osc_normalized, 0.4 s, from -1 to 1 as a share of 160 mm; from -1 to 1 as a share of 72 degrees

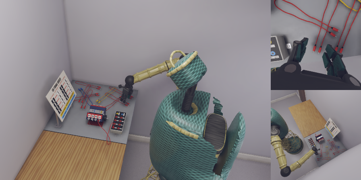R 578 -563 86, 16 -6 -99, -19 -98 3, 58. Base. Camera 56 934 1534, 21 -73 -65, -94 -34 8

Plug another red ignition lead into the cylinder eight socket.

[0.005, -0.059, -0.207, 0.049, 0.086, -0.053, -0.04, 0.000, 0.000, 0.000]
